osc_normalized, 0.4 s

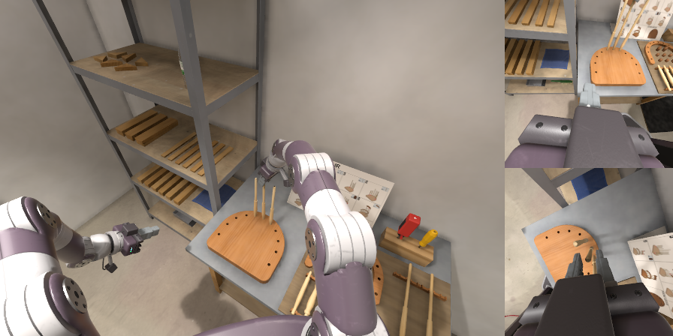R 649 -209 1088, 29 18 -94, 53 -85 1, 28. L 510 224 1074, 50 -65 -57, -81 -59 -3, 0. Base. Camera 25 -17 1777, 71 -16 -69, -22 -98 0

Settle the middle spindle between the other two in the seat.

[-0.002, -0.004, -0.001, 0.013, -0.001, 0.001, 1.00, 0.000, 0.000, 0.000, 0.000, 0.000, 0.000, 0.99, 0.000, 0.000, 0.000]
